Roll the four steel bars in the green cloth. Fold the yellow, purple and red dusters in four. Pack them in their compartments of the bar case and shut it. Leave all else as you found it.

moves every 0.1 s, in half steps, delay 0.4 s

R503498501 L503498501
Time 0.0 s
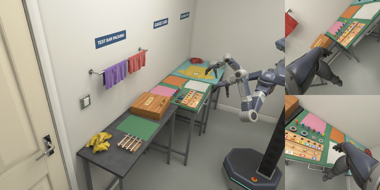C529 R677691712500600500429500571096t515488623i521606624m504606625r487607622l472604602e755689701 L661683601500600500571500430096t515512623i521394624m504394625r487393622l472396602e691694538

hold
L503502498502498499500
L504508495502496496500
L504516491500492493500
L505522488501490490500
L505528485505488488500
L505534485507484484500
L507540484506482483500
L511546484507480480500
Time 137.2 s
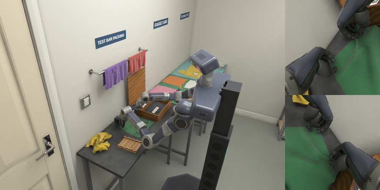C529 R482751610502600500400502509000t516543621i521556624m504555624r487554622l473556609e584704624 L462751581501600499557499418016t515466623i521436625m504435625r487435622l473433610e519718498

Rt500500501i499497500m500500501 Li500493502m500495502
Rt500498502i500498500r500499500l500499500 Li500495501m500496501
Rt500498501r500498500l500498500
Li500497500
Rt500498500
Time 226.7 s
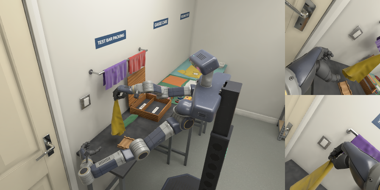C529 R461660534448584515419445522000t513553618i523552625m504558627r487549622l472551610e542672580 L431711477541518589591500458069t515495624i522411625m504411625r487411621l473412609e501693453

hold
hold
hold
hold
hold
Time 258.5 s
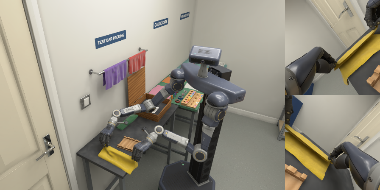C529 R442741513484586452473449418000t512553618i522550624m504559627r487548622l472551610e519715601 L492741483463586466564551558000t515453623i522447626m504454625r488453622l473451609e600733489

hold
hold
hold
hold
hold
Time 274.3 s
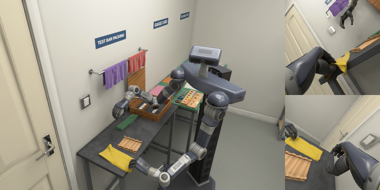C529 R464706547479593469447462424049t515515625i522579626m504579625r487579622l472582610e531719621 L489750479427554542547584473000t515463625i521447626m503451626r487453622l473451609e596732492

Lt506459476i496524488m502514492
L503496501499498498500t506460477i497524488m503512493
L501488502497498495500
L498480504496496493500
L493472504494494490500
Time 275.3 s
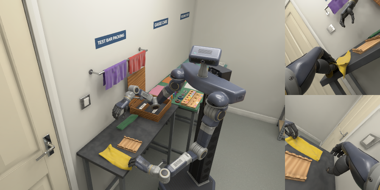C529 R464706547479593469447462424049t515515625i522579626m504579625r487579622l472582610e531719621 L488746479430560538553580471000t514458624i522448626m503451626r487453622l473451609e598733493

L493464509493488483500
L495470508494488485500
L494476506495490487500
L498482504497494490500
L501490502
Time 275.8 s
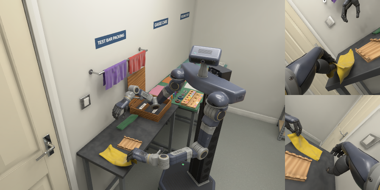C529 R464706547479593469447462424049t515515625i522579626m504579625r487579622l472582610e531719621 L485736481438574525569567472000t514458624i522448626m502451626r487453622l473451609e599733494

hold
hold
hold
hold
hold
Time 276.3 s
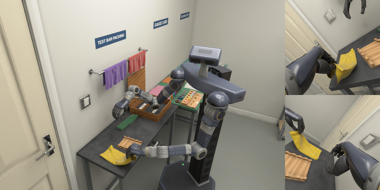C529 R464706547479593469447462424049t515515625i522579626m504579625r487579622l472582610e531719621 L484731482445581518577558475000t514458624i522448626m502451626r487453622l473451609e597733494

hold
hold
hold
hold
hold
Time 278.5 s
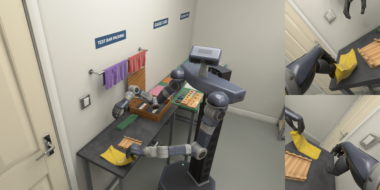C529 R464706547479593469447462424049t515515625i522579626m504579625r487579622l472582610e531719621 L484731482444581518577558475000t514458624i522448626m502451626r487453622l473451609e597733494

hold
hold
hold
hold
hold
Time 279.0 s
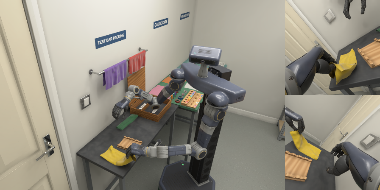C529 R464706547479593469447462424049t515515625i522579626m504579625r487579622l472582610e531719621 L484731482444581518577558475000t514458624i522448626m502451626r487453622l473451609e597733494

hold
hold
hold
hold
hold
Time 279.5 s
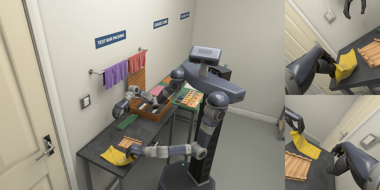C529 R464706547479593469447462424049t515515625i522579626m504579625r487579622l472582610e531719621 L484731482444581518577558475000t514458624i522448626m502451626r487453622l473451609e597733494

hold
hold
hold
hold
hold
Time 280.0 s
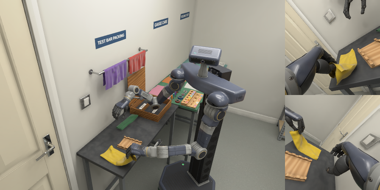C529 R464706547479593469447462424049t515515625i522579626m504579625r487579622l472582610e531719621 L484731482444581518577558475000t514458624i522448626m502451626r487453622l473451609e597733494

hold
hold
hold
hold
hold
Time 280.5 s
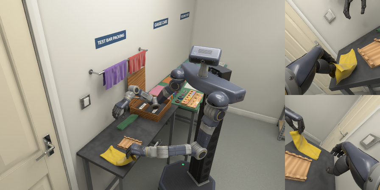C529 R464706547479593469447462424049t515515625i522579626m504579625r487579622l472582610e531719621 L484731482444581518577558475000t514458624i522448626m502451626r487453622l473451609e597733494

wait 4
L506496499500502500500
L511494496499504498500
L517490490499506498500
L521490488499506498500
L523488489498508497500
L525486488498510497500
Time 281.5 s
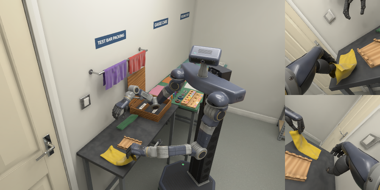C529 R464706547479593469447462424049t515515625i522579626m504579625r487579622l472582610e531719621 L485731482445581519577558474000t514457624i522448626m502451626r487453622l473451609e597733494

L524486486498510497500
L524486486499510494500
L524484486499508494500
L525484488497508495500
L525484488497508495500
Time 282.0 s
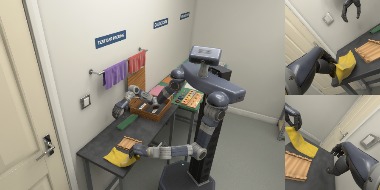C529 R464706547479593469447462424049t515515625i522579626m504579625r487579622l472582610e531719621 L491728479448583521576556468000t514457624i522448626m502451626r487453622l473451609e596732492

L524482486497508495500
L522484487497506495500
L520486491497506495500
L517488493500506496500
L512490493500504496500
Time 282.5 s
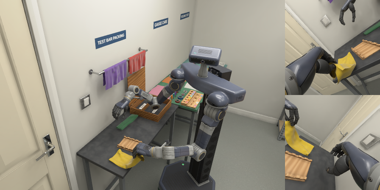C529 R464706547479593469447462424049t515515625i522579626m504579625r487579622l472582610e531719621 L498724475455586523576551460000t514457624i522448626m502451626r487453622l473451609e593731488

L507496496499502498500
L503498501
hold
hold
hold
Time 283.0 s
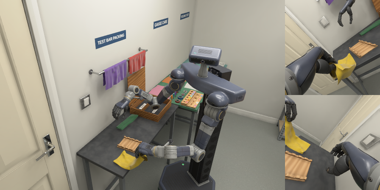C529 R464706547479593469447462424049t515515625i522579626m504579625r487579622l472582610e531719621 L501721473459588524577547456000t514457624i522448626m502451626r487453622l473451609e591730485

hold
hold
hold
hold
L496494505499500498500
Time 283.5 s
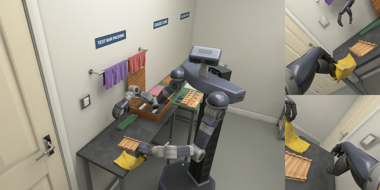C529 R464706547479593469447462424049t515515625i522579626m504579625r487579622l472582610e531719621 L501721473459588524576547456000t514457624i522448626m502451626r487453622l473451609e591730485

L489490509497500495500
L482490513496500493500
L480490517496500493500
L476488519495500491500
L472488519494500490500
L470492520494500490500
L473494521492500491500
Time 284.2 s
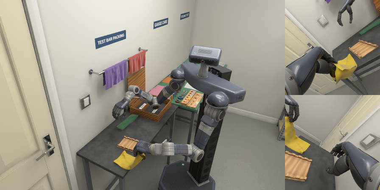C529 R464706547478593469447462424049t515515625i522579626m504579625r487579622l472582610e531719621 L498720475463590522578543455000t514457624i522448626m502451626r487453622l473451609e589729484

L473496521491500489500
L473500521493500488500
L473506521493500488500
L473510521493500488500
L473512521493500488500
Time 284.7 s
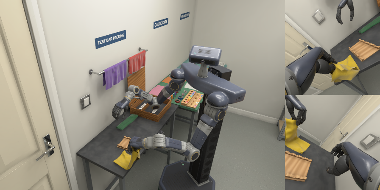C529 R464706547478593469447462424049t515515625i522579626m504579625r487579622l472582610e532719621 L490718480473595515582531452000t514457624i522448626m502451626r487453622l473451609e579723481

L474516520491500489500
L473518518491500489500
L475520517493500488500
L477520516493498488500m503514492
L479520515493498488500
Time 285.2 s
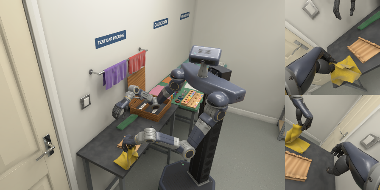C529 R464706547478593469447462424049t515515625i522579626m504579625r487579622l472582610e532719621 L483721485484598510585519451000t514457624i522448626m502451627r487453622l473451609e573719481

L480522514494500490500
L480526514492500491500t506464479
L483528515491500489500
L484528512493500488500
L485530511494500490500
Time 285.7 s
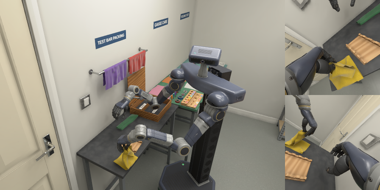C529 R464706547478593469447462424049t515515625i522579626m504579625r487579622l472582610e532719621 L476727489496600503587505450000t514457624i522447626m503450627r487453622l473451609e566714482

L487530510495500491500
L490528506496500493500
L493524504494500494500
L498520504495500496500
L498516504498500497500
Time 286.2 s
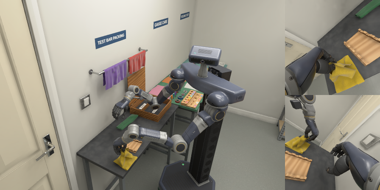C529 R464706547479593469447462424049t515515625i522579626m504579625r487579622l472582610e532719621 L471736492507600496586492450000t514457624i522447626m503450627r487453622l473451609e561710483

hold
hold
hold
hold
hold
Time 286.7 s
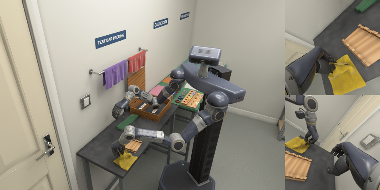C529 R464706547479593469447462424049t515515625i522579626m504579625r487579622l472582610e532719621 L469742493512599493586486450000t514456624i522447626m503450627r487453622l473451609e558707485

L503504501499500498500
L501508502498500497500
L497512502497500495500
L497514502494500494500
L498516504494500494500
L498514504496500493500
L499512503497500495500
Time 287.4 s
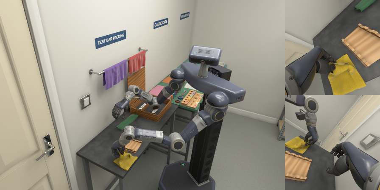C529 R464706547479593469447462424049t515515625i522579626m504579625r487579622l472582610e532719621 L469743494514599492585484451000t514456624i522447626m503450627r487453622l473451609e558706485

L501510502498500497500
hold
L502500499
hold
hold
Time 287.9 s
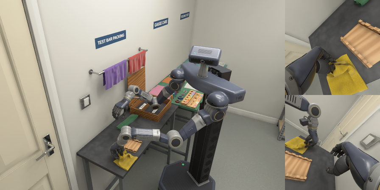C529 R464706547479593469447462424049t515515625i522579626m504579625r487579622l472582610e532719621 L468747494520597488584477451000t514456624i522447626m503450627r487453622l473451609e554703486

L498498501m502514492
L497498502499500498500t505473486i497520491m501510494r500498500l500498500
L496496505t502494496i499502498m501498497r500491500l499492500
L496496505t501502500i499501498m501497498r500493500l499494500
L498498504t501513501i499491498m501488499r500489500l500487500
L499500503t501510502i499496499m501494500r500496500l500495500
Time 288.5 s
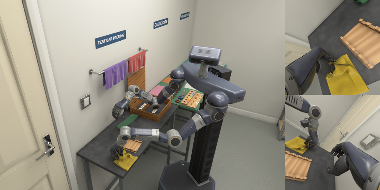C529 R464706547479593469447462424049t515515625i522579626m504579625r487579622l472582610e532719621 L467748495521597488584476451000t514456624i522447626m503450627r487453622l473451609e554702487

L498498501t501515501i499488500m501488500r500489500l500492500
L497496502t500505500i500496500m501497500r500495500l500496500
L497498502t500507500i500492500m500493500r500491500l500492500
L499500503i500496500l500493500
hold
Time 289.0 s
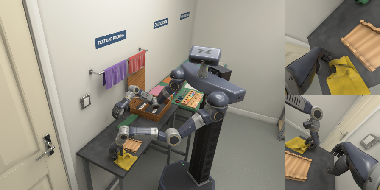C529 R464706547479593469447462424049t515515625i522579626m504579625r487579622l472582610e532719621 L466748496522597488584475451011t515466624i521440625m504440625r487442622l472439609e552700488

L503498501
hold
hold
L498494501
L495488503501500502500
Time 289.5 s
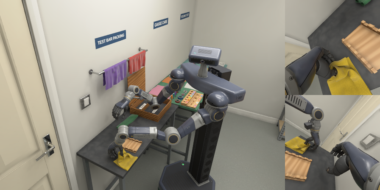C529 R464706547479593469447462424049t515515625i522579626m504579625r487579622l472582610e532719621 L465747496521597488584475451028t515475624i521432625m504431625r487431622l472429609e551698488

L494484506502500503500
L496480505503500505500
L498478504505500509500
L498478501506500510500
L500478500505500509500
L502476499505500509500
